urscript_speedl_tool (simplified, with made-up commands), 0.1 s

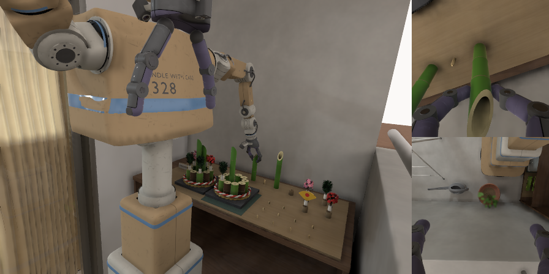R -34 25 310, 0 100 0, 59 0 81, 126, tips 0 -74 146, 0 74 147. L 312 415 1245, 29 94 18, -53 0 85, 21, tips 0 20 145, 0 -18 146. Base. Camera 560, 1 23 97, 100 -5 0

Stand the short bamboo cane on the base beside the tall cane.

right: speedl(in_tool([0.000, 0.000, 0.000, 0.00, 0.00, 0.00]), a=5)
right: rq_move(0)
right: set_thumb([0.000, 0.000, 0.000])
right: set_index([0.000, 0.000, 0.000])
left: speedl(in_tool([-0.036, -0.001, -0.083, 0.00, 0.00, 0.00]), a=5)
left: rq_move(243)
left: set_thumb([0.000, 0.000, 0.000])
left: set_index([0.000, 0.000, 0.000])
set_base([0.000, 0.000, 0.00])
